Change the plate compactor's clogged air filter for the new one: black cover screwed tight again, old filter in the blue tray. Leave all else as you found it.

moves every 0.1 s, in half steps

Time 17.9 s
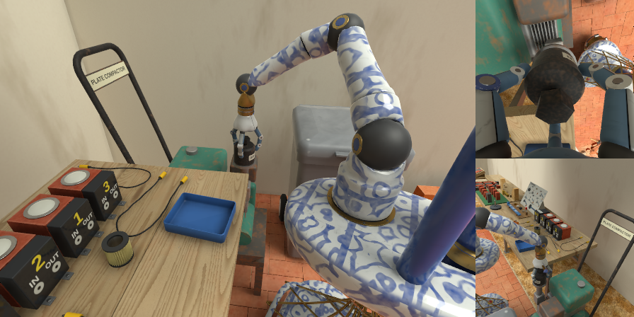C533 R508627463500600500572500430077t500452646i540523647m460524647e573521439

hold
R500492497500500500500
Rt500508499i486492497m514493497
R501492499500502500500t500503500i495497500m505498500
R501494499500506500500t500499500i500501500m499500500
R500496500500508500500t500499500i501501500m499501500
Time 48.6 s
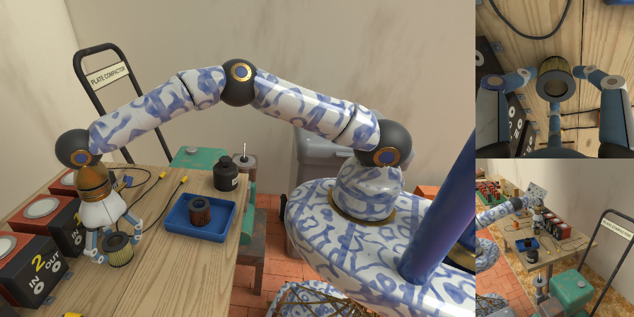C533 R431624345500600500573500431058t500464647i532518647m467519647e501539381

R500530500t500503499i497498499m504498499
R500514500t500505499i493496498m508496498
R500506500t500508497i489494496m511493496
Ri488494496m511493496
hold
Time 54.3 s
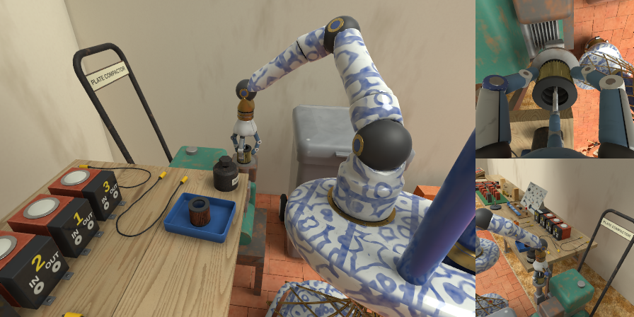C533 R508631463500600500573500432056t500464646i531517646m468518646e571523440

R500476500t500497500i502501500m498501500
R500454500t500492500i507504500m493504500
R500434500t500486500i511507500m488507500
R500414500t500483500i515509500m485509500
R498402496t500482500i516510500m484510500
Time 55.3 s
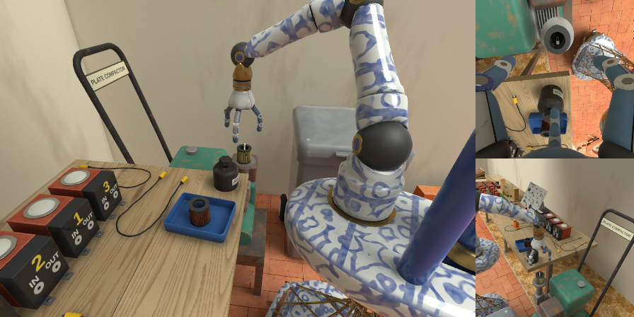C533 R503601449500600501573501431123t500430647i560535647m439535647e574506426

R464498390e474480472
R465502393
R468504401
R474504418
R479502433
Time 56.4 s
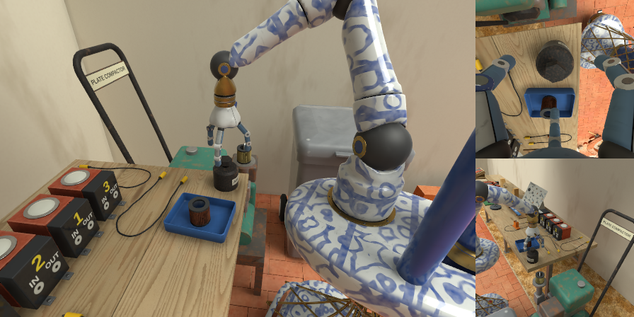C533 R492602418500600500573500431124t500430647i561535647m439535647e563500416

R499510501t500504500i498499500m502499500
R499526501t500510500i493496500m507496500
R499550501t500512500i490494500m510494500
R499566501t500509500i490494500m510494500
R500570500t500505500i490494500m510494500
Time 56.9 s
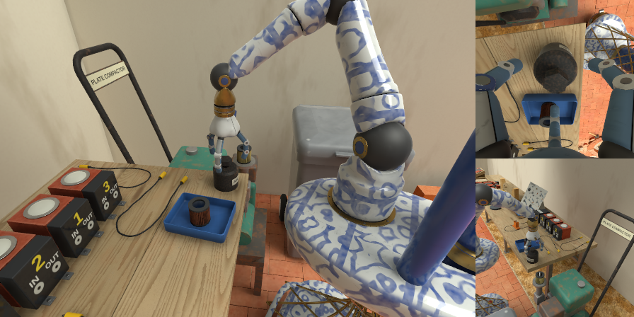C533 R491611418500600500573500432103t500441647i552530647m448530647e559504420

R501562501t500503500i490494500m510494500
R501548501t500504500i490494500m510494500
R500532500t500506500i490494500m510494500
R501516499t500508500i496497500m504498500
Rt500509500i501501500m499501500
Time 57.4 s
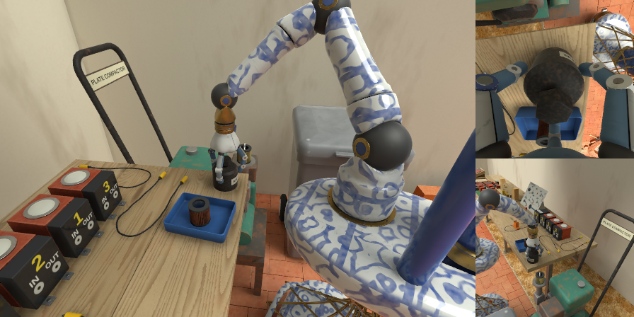C533 R492622418500600500573500432081t500449647i541523647m459523647e555508423

R500500500t500505500
Rt500503500i492496499m508495499
Rt500506499i483490497m517490497
Rt500511498i479488496m522487495
Rt500512498i481491496m520489495
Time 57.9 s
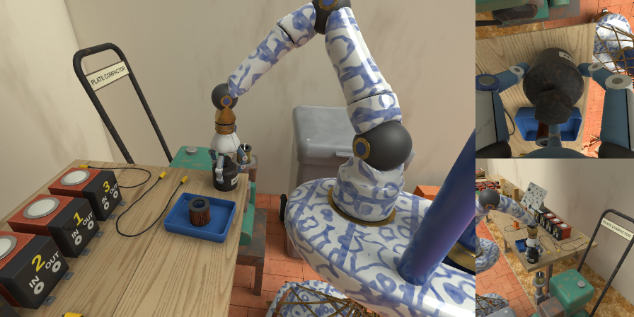C533 R491622418500600500573500432077t500451647i540522647m460522647e555508423

Ri482492496
R500498500
R500490500
R500476500m519490496
R500454500
R502434504
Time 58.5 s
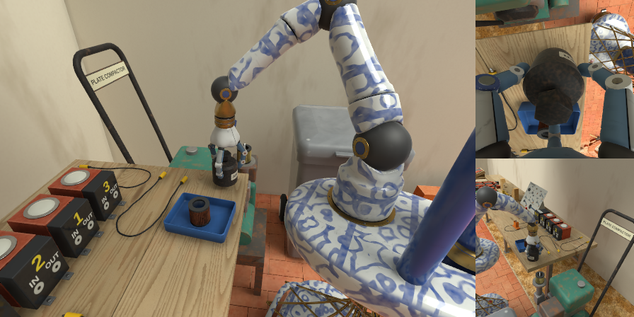C533 R491616418499600500573501432077t500451647i540522647m460522647e557506421

R505420512i481493496
R510416528
R517432553
R525454574e542500513
R533478597
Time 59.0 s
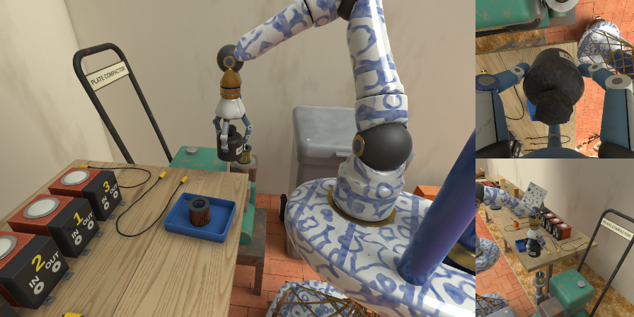C533 R496599430500600500573500432077t500451647i539523647m460522647e568500418

R540492614
R540500617
R537502606
R530512589
R525526571
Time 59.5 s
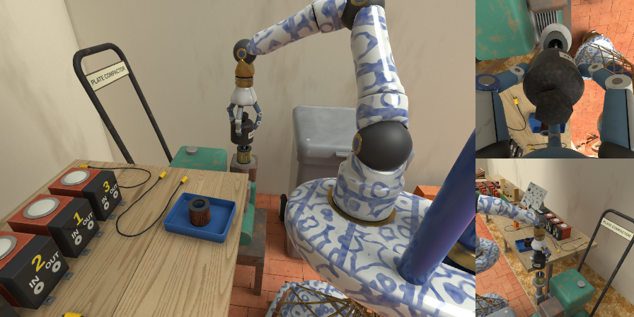C533 R506600457500600499573500431077t500451647i539523647m460522647e576507427

R517550547
R508570526
R503580511i481494496m519490496
R500580503
R501570499
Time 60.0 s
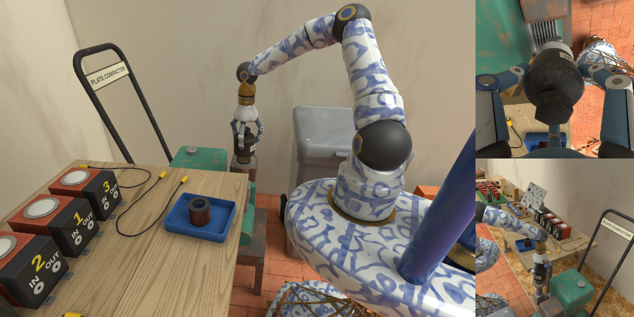C533 R508619462500600500573500432077t500452647i539523647m459522647e574515435

R501556499
R500538500
R500524500
R499510499
hold
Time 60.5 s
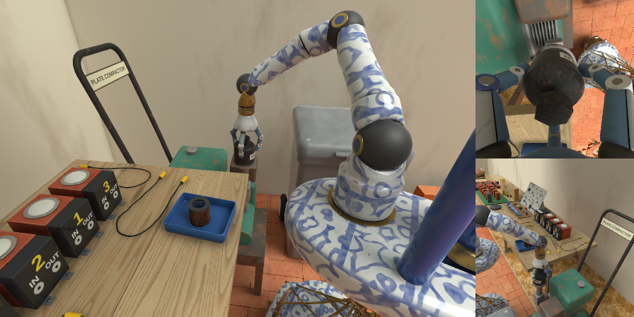C533 R508627462500600500573500432077t500452646i539524647m459522647e572519438

hold
R500502500500530500500
R499502499500564500500e490490491
R499502499500594500500
R499502499499612499500
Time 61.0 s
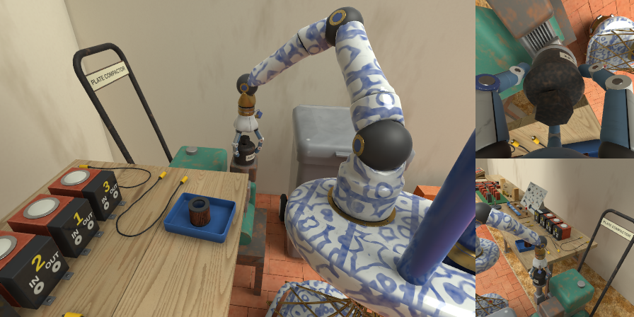C533 R508627462500600500531500405077t500452646i539524646m459522647e570517436

R499502499499622499500
R497502500499626499500
R497502500499626499500
R497502500499624499500
R497502500499624499500
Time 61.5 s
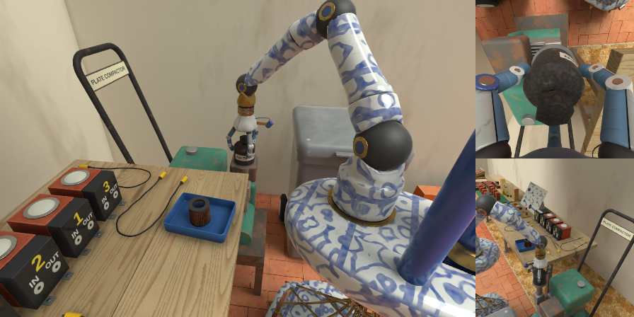C533 R508627462500600500429500430077t500452646i539524646m459522647e561512429

R499502501499624499500
R497502503499626499500e472492480
R497502503499626499500
R499502501497624500500
R499502501497624500500
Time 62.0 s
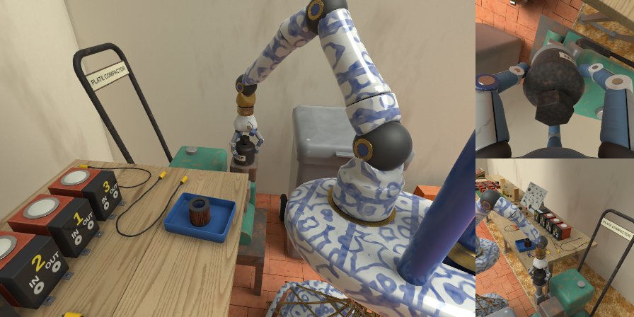C533 R508627463500600500406500534077t500452646i539523647m460522647e553509423

R500502503499626499500t499511499i483494497m519491496
R500502503499626499500
R500502503499624501500
R501502501499624501500
R501502501500626500500
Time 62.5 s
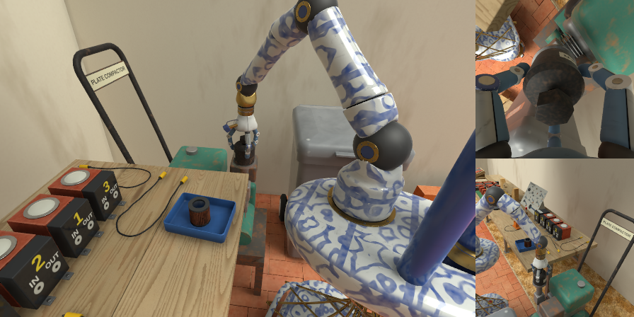C533 R508627463500600500489500599077t500451646i539523647m460522646e545508417

R500502500499626499500
R500502500499624501500
R500502500499624501500e476502481
R500502500500624500500
R500504500500626500500
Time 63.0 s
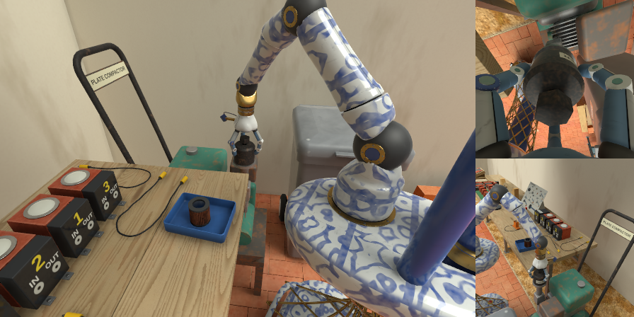C533 R508626463500600500585500553077t500452647i539523647m459522646e537508411

R500504500500626500500
R500502500500624500500
R500502500500624500500
R500504500500622500500
R499504499500606500500
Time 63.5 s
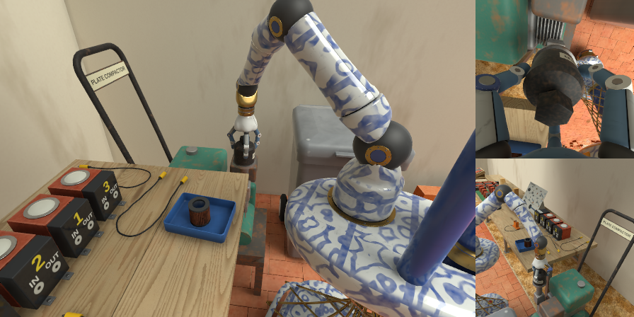C533 R508626462500600500586500449077t500452647i539524647m459523646e529511405

R499502499500582500500
R500502500500548500500
hold
hold
hold
R499502501500498500500t500505500i491497499m510495499
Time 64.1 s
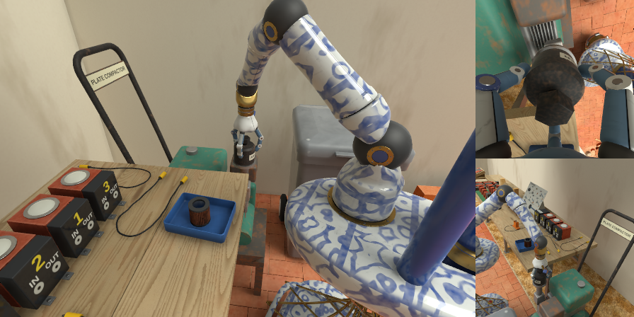C533 R508626462500600500568500426077t500452647i539524647m459523646e526512402

R499500501500494500500t500499500i500500501m500500501
R500500500500494500500i501500500m499500500
R499498499500494500500t500498500i502500500m499501500
Rt500498500i502500500
R500496500500492500500t500497500i502501500m499501500
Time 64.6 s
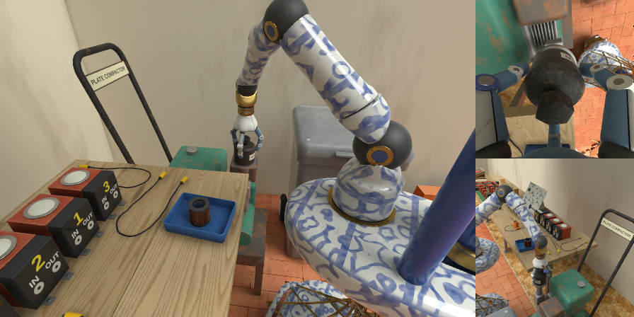C533 R508626462500600500571500429083t500449647i541525647m457524647e526512402

R500498500500468500500t500492500i509504500m494504500e515492511
R500498500500442500500i509504500m493505500
R500500500500412500500
R500500500501390501500
R500500500501380501500
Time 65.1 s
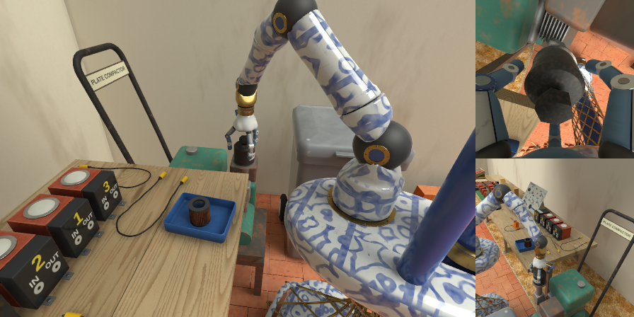C533 R508626462500600501600500493099t500442647i550529647m450529647e531509406

R500500500500378500500
R500500500500378500500
R500500500499378501500
R500500500499378501500
R500500500500378500500
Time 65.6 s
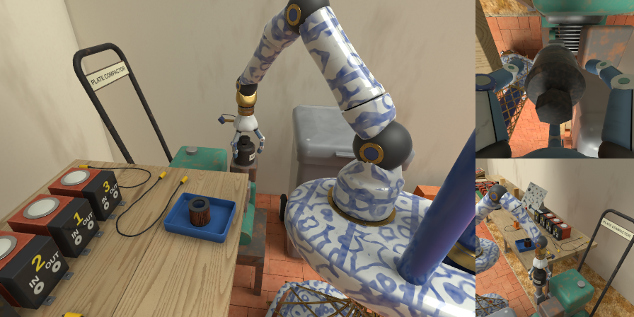C533 R508626462500600500550500587100t500442647i550529647m450529647e539508412

R500500500501376501500
R500500500501378501500
R500500500500378500500
R500500500500378500500
R499500501500378500500e536504529
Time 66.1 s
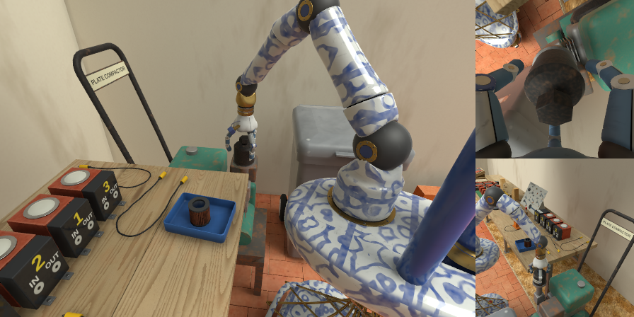C533 R508626462500600500444500583100t500442647i550529647m450529647e547508418

R500500500500378500500
R500500500500378500500
R500500500499378501500
R500500500499378501500
R500500500501378501500
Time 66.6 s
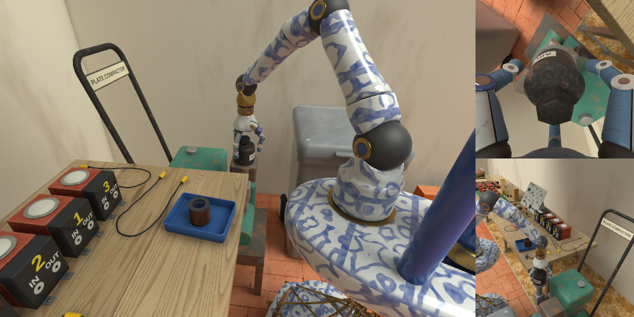C533 R508627463500600500401500486100t500442647i550529647m450529647e555510425

R500500500501378501500
R500500500501378501500
R500500500501378501500
R500500500500378500500
R500500500500378500500
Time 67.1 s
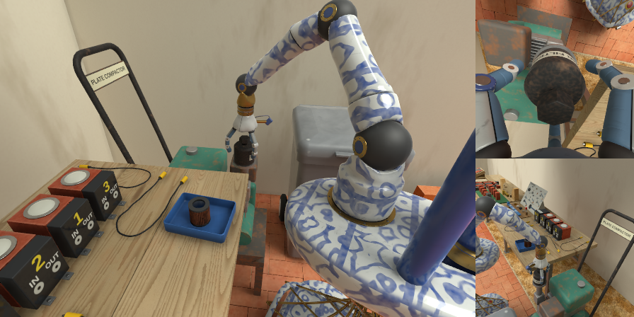C533 R508627463500600500468500405100t500442647i550529647m450529647e563513431

R500502500501378501500
R500500500501378501500
R501500499501382501500e533526527
R500500500501398501500
R500500500500422500500
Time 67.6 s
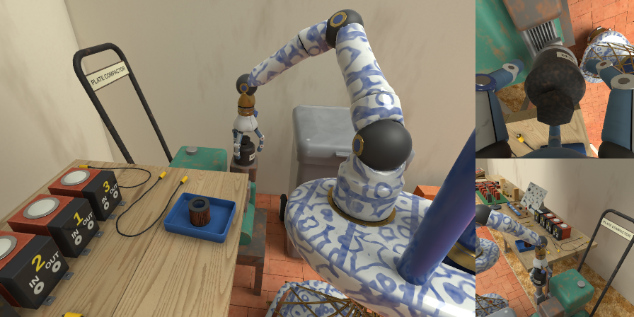C533 R508627463500600500564500423100t500442647i550529647m450529647e571519437

R499500499500456500500
R500500500
hold
hold
Rt500504500i499499500m502499500
Rt500510500i494496500m507496500
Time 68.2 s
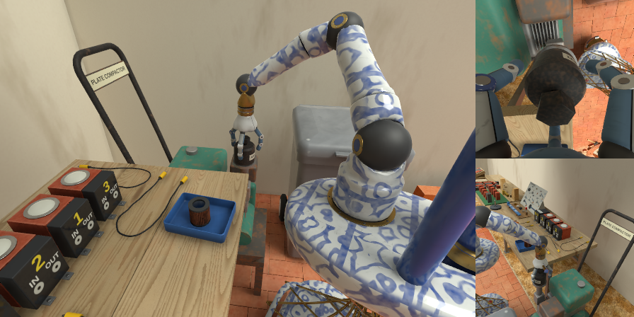C533 R508627463500600500573500431099t500442647i550529647m450529647e572520438

Rt500513500i491494500m510494500
Rt500509500i490494500m510494500
Rt500503500i491495500m504498500
Rt500499500i500500499m501500500
Rt500505499i494497499m507496499
Rt500511498i487493497m514492497
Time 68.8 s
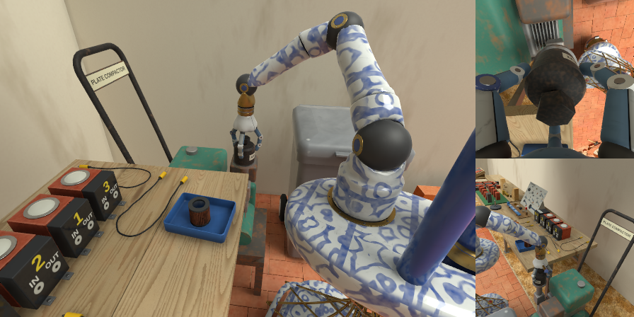C533 R508627463500600500573500431079t500453647i542524647m459524647e572520438

R500500500500504500500t500515497i482490496m518489496
R500500500500530500500i482490497
R500498500500560500500i483490497
R500498500499592499500t500513498
R500500500499612499500
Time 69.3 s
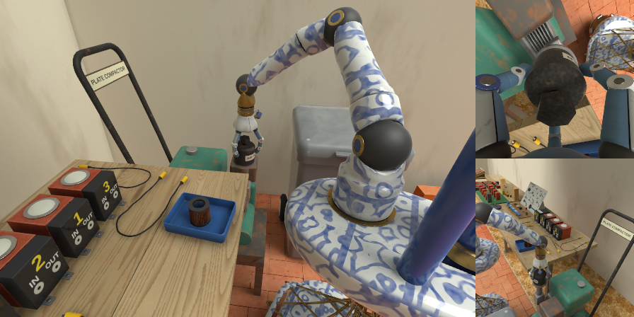C533 R508627463500600500530500405077t500454646i541524646m460523646e569518436

R500500500499620499500
R500500500499624499500
R499500499499624499500e473484479
R499500499499624499500
R499500499499622499500
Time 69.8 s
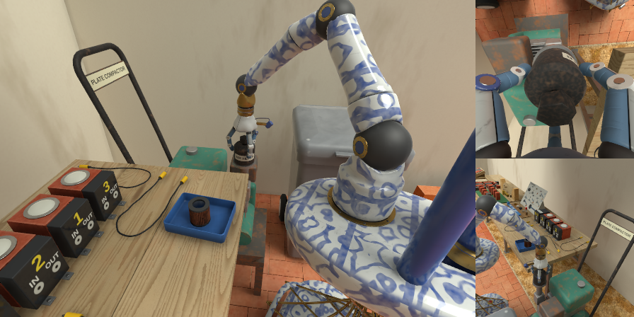C533 R508627463500600500428500431077t500453646i541523646m460523646e561512430

R499500499499622499500
R499500499499622499500
R499500499499624501500
R499500499499624501500
R499500499497624500500
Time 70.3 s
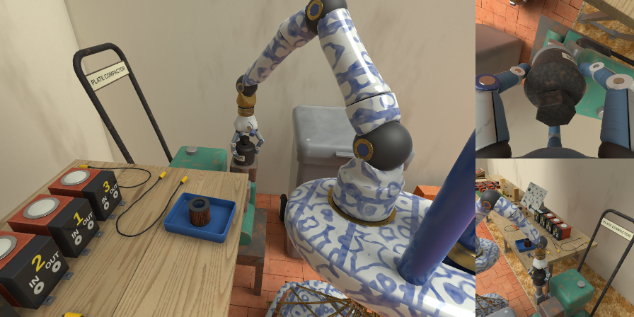C533 R508627463500600500406500535077t500453646i541523646m460522646e553509423

R497502500499622499500
R497502500500622500500
R499502499499622501500
R499502499499624501500e478498483
R497502500500624500500i485490497
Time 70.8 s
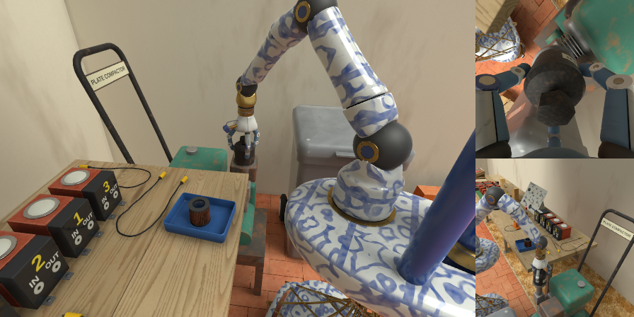C533 R508627463500600500491500600077t500453646i540523646m459522646e545508417

R499502501500622500500
R497502500499622501500
R497502500499624501500
R499502501500622500500
R499502501500622500500
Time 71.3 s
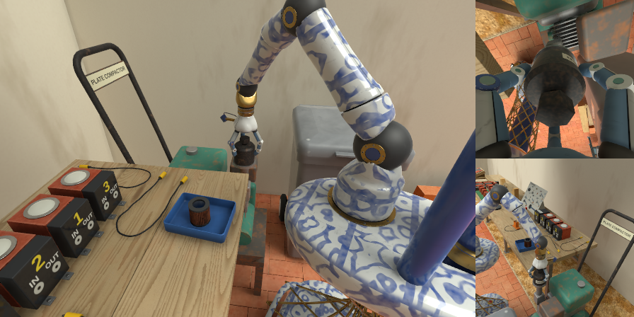C533 R508627462500600500585500552077t500453646i540523646m459522646e537508411

R499502501500624500500
R499502501500624500500
R499502501499622499500i485488497
R499502501499618499500
R499502501500604500500
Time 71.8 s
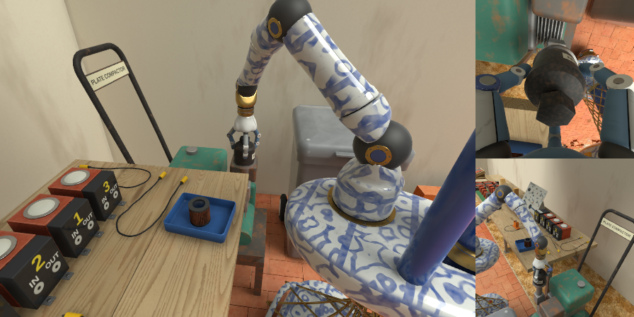C533 R508627462500600500585500448077t500454646i541524647m460523646e528511405

R499504501500582500500e484508488
R501502501500546500500
hold
R501502501500502500500
hold
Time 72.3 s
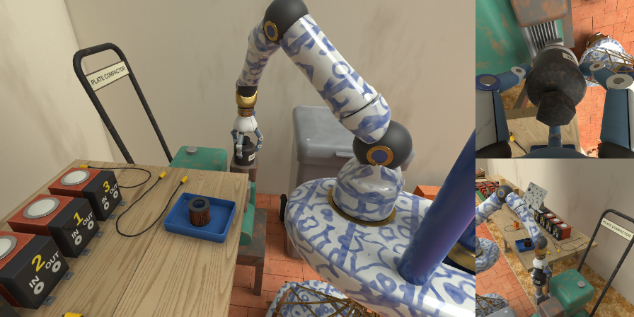C533 R508627462500600500567501425077t500454646i541523647m460523646e526512403

Rt500510499i488491498m512492498
R501502501500496500500t500503500i496497500m504497500
R501500501500492500500t500499500i501500500m499500500
R501500501500492500500t500499500i501500500m499501500
R500498500499494499500t500498500i502500500m499501500
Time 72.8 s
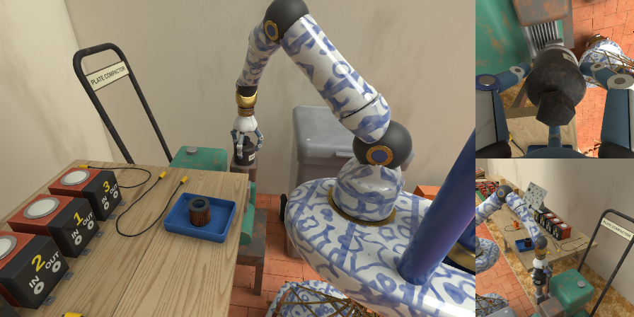C533 R508627463500600500569501428081t500452647i543525647m458524646e527512403

R500498500499494499500t500498500i502501500m499501500
R500498500500490500500t500494500i505502500m496503500
R500498500500468500500t500491500i508505500m492505500
R500498500500442500500t500492500i506504500
R500500500501412501500
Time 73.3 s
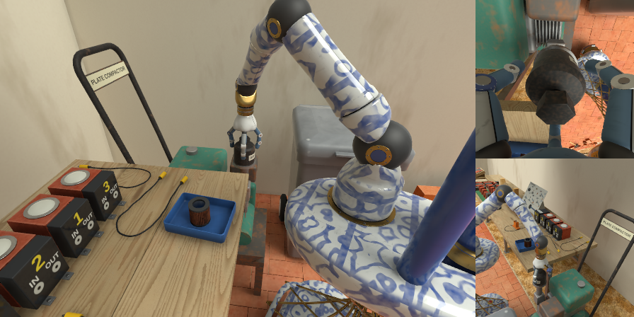C533 R508626463500600500588500453099t500443647i550529647m451529647e528511404

R501500499501390501500m498501500
R501500499500380500500
R500500500500378500500
R499500501500378500500
R500498500501378501500
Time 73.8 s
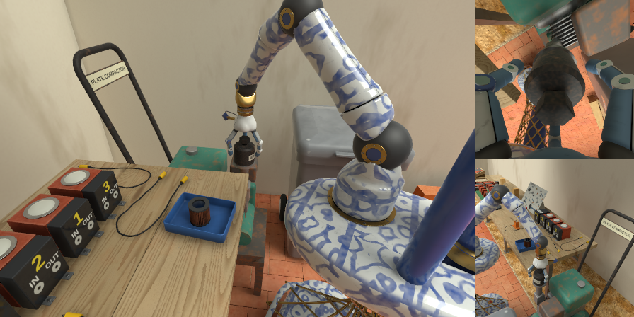C533 R508627463500600500583500556100t500442647i550529647m449529647e535509410

R500500500501378501500
R500500500500378500500
R500500500500376500500
R500500500500378500500
R501500499500378500500e536502529
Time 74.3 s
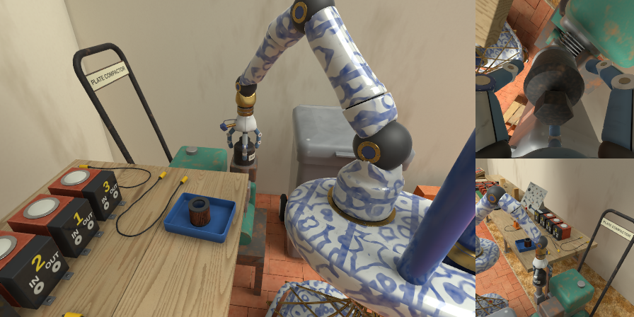C533 R508627463500600500486500599100t500442647i550529647m449529647e543508416

R500500500499378501500
R501500501499378501500
R500500500501378501500
R500500500501378501500
R500500500500378500500
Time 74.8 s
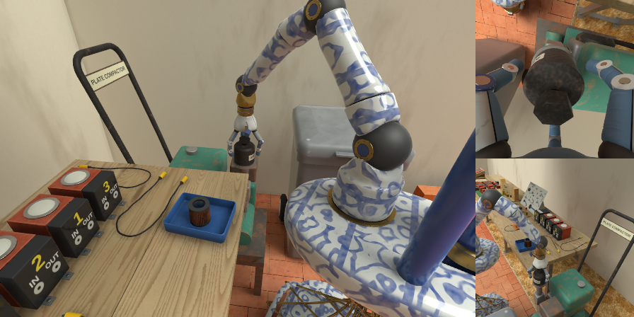C533 R508627463500600500405500530100t500442647i550529647m449529647e552509422

R500500500500378500500
R500500500500378500500
R501502499501378501500
R500502500501378501500
R500500500501378501500
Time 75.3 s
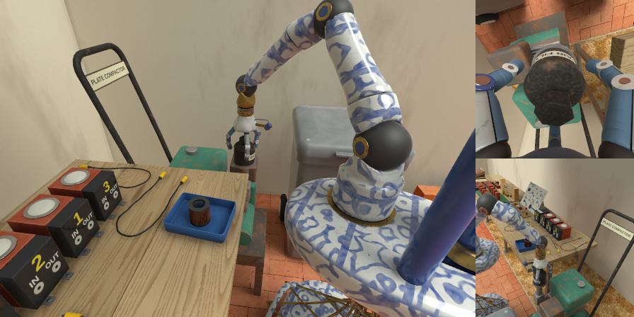C533 R508627463500600500431500428100t500442647i550529647m449529647e559512429

R500500500500378500500
R501500499500378500500
R500500500501378501500
R500500500501378501500e534524528
R500500500501382501500
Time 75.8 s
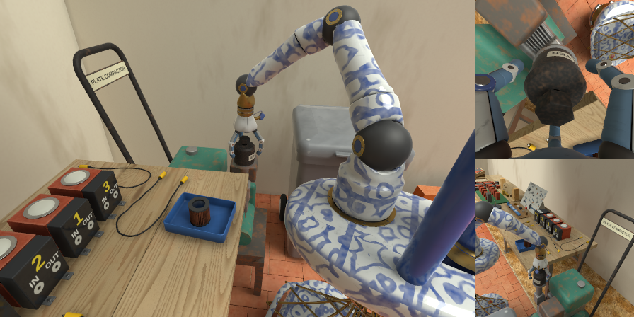C533 R508627463500600500534500406100t500442647i550529647m449529647e567517435

R500500500500398500500
R500500500500422500500
R500500500500456500500
hold
hold
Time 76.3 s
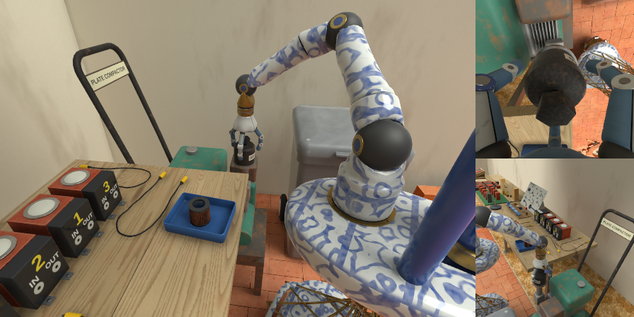C533 R508627463500600500573500432100t500442647i550529647m449529647e571520438

hold
Rt500507500i495497500m505497500
Rt500512500i491494500m510494500
Rt500512500i490494500m510494500
Ri490494500m510494500
Rt500499500i499500500m504497500
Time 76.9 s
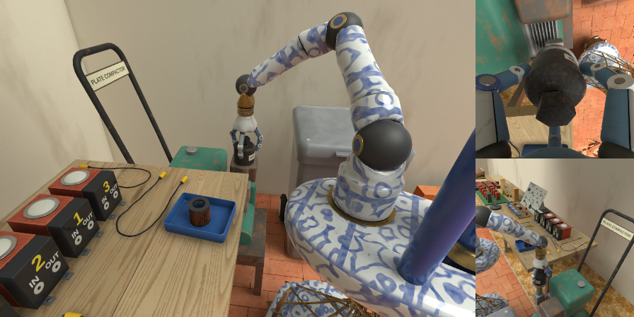C533 R508627463500600500573500431081t500452647i543524647m459524647e571520438

Rt500502500i497498500
Rt500508499i490494499m510495499
Rt500514498i483490497m516491497
R500500500500516500500t500514497i481489496m518490496
R500500500500544500500
R500500500500574500500
R500500500500598500500t500513498
